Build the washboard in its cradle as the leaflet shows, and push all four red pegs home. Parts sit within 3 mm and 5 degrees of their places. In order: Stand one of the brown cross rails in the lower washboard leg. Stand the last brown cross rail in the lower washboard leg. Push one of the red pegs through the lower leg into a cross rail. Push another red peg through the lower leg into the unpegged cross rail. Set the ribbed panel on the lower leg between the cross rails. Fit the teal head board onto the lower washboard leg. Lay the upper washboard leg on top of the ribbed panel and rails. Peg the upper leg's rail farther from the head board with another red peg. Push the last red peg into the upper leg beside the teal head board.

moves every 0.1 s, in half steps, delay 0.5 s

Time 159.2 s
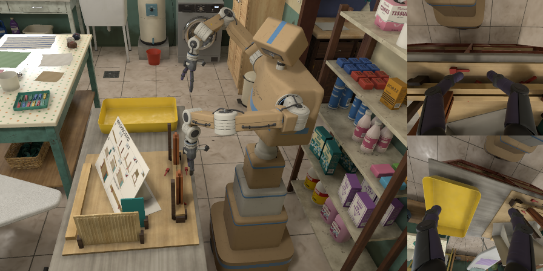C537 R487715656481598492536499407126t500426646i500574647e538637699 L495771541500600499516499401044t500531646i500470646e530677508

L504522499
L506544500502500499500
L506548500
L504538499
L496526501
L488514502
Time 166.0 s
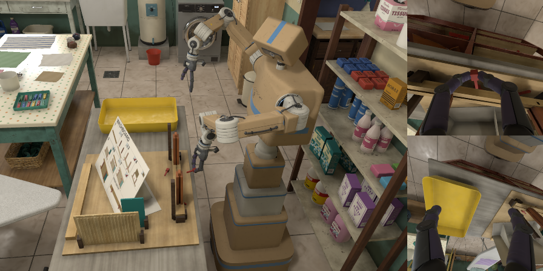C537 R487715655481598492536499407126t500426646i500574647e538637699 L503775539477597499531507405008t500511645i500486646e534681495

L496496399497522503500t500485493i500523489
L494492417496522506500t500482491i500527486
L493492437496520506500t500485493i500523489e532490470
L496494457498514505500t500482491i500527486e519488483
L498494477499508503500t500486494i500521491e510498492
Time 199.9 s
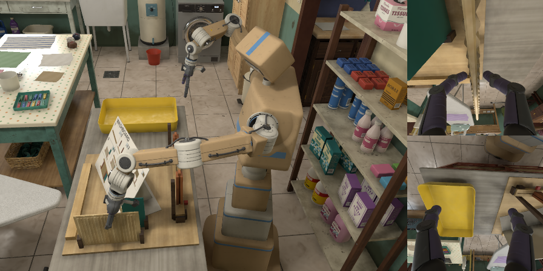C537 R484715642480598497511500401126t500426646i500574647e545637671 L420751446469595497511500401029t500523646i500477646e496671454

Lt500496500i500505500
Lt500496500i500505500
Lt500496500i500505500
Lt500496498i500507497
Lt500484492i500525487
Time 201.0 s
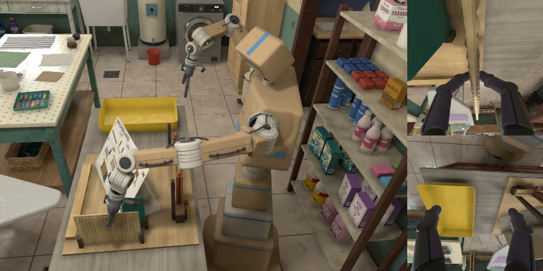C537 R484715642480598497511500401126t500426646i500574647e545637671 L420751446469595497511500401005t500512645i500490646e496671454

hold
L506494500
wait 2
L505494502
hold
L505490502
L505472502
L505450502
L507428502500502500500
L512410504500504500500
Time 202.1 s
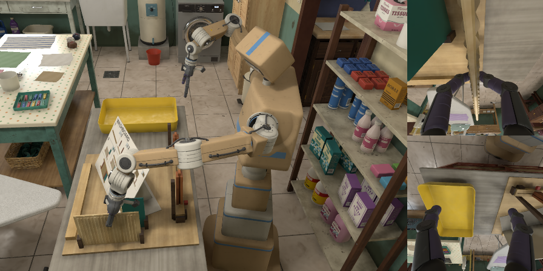C537 R484715642480598497511500401126t500426646i500574647e545637671 L420751446469595497511500401005t500511645i500490646e496671454

L524400508501516502500
L537396515501532504500
L552394520504546505500
L560390526505556507500
L566392530503560508500
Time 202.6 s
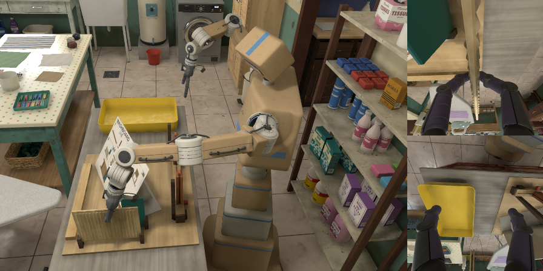C537 R484715642480598497511500401126t500426646i500574647e545637671 L420740446469595497510500400005t500511645i500490646e497663454

L566398536501558510500
L566402543500556511500
L568402550500556513500e549458483
L569412558500552513500e547454490
L571420570500548511500e541460496
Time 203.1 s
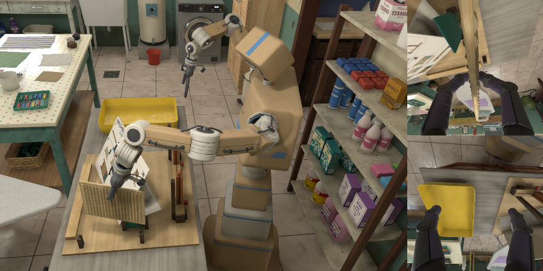C537 R484715642480598497511500401126t500426646i500574647e545637671 L430712451465593511473501404004t500511645i500490646e511648440

L570434584498542507500e527468503
L567452595496534501500e513472512
L562474605495526498500e499474522
L561492612492520494500e495468534
L559506613492520490500e487468543
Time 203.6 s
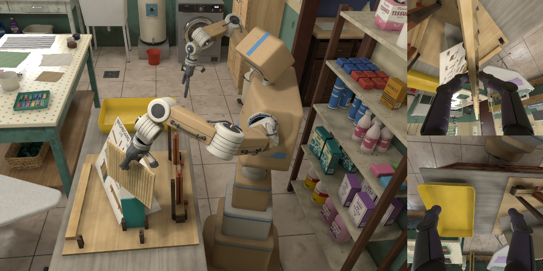C537 R484715642480598497511500401126t500426646i500574647e545637671 L447688464464589528431495427004t500511645i500490646e525638434

L561512614492526488500e477472550
L561520612493532487500e470480553
L559526607493538487500e466486554
L553528591496540489500e465494551
L547526581499538490500e465500544
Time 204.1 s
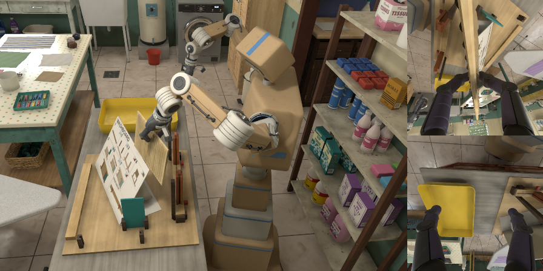C537 R484715642480598497511500401126t500426646i500574647e545637671 L462681490471591531416491447004t500511645i500490646e526630440

L538520561501532491500e468508535
L530516543502524493500
L516508522502514495500
hold
hold
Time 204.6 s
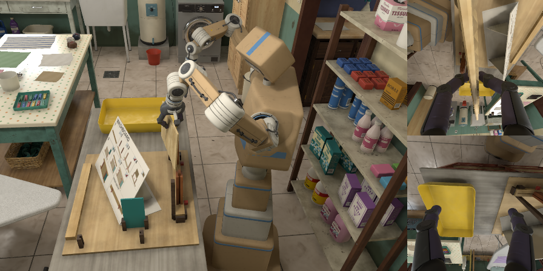C537 R484715642480598497511500401126t500426646i500574647e545637671 L476687517490595530403497475004t500511645i500490646e518627453

L504498499
hold
L504508499
L503516497
L503520497
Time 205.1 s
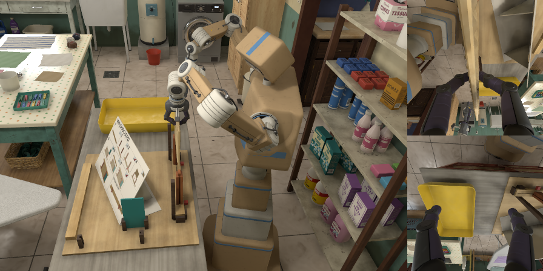C537 R484715642480598497511500401126t500426646i500574647e545637671 L481691525498595532401502490004t500511645i500490646e515628456

L502518499
L502518499500500500500
L504516499
L504514499
L504510499
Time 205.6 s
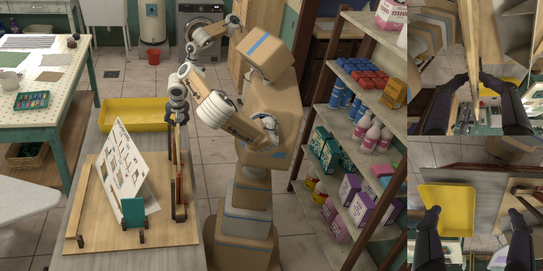C537 R484715642480598497511500401126t500426646i500574647e545637671 L481693524499595532401502490004t500511645i500490646e514630455

L504508499
L502506499
L502506499
L504506499
hold
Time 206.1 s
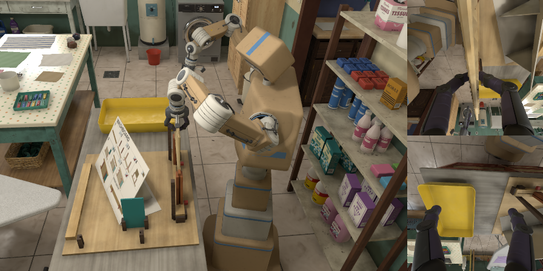C537 R484715642480598497511500401126t500426646i500574647e545637671 L481699524499595532401502490004t500511645i500490646e512632454

hold
L502496499
hold
hold
hold
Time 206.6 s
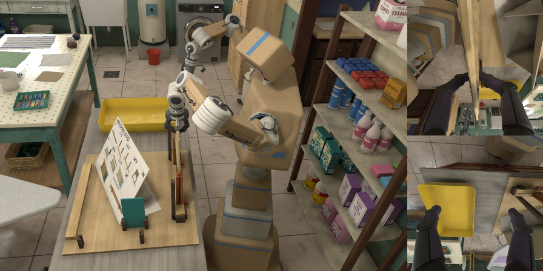C537 R484715642480598497511500401126t500426646i500574647e545637671 L481701524499595532401502490004t500511645i500490646e512633454

L501498497
L501500497
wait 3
L502520499
L502544499
L503558497
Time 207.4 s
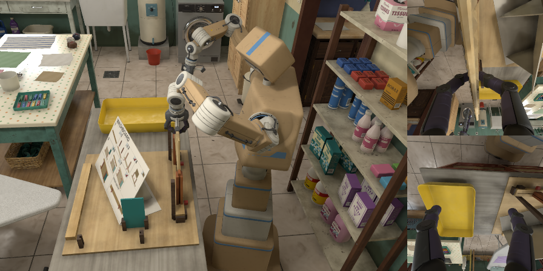C537 R484715642480598497511500401126t500426646i500574647e545637671 L481702524499595532401502490004t500511645i500490646e511633454

L504560499500500500500e481526500
L504562499e480526505
L502560499
L502560499
L504562499
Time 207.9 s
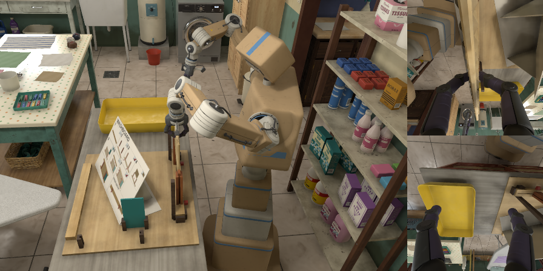C537 R484715642480598497511500401126t500426646i500574647e545637671 L481710524499595532401502490004t500511645i500490646e509638453

L504560499
L504558499
L504550499
L502540499
L502528499
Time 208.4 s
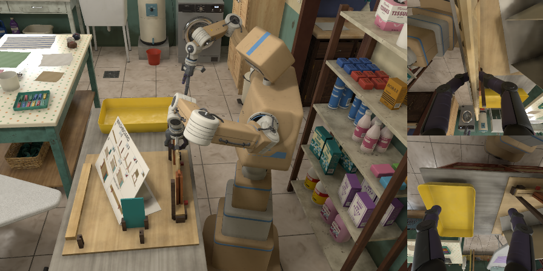C537 R484715642480598497511500401126t500426646i500574647e545637671 L481728524499595532401503490004t500511645i500490646e503646453

L502518499
L504512499e496504506
L504512499e496502508
hold
hold
